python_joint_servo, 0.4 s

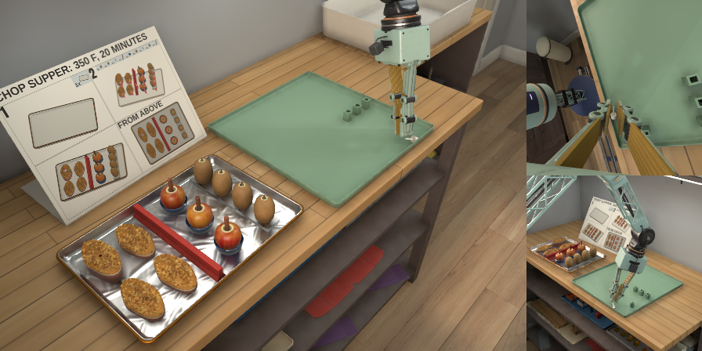R joints 14 45 106 6 50 -81, 658 -128 52, -33 16 -93, 83 -42 -36, 14. Torso joints 158. Camera 211 810 728, 54 -53 -65, -71 -71 -1
arm.servo_j([0.242, 0.783, 1.846, 0.102, 0.880, -1.421])
arm.gripper.move(0.014)
torso.move(0.158)

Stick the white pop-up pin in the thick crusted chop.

arm.servo_j([0.241, 0.796, 1.864, 0.107, 0.845, -1.425])
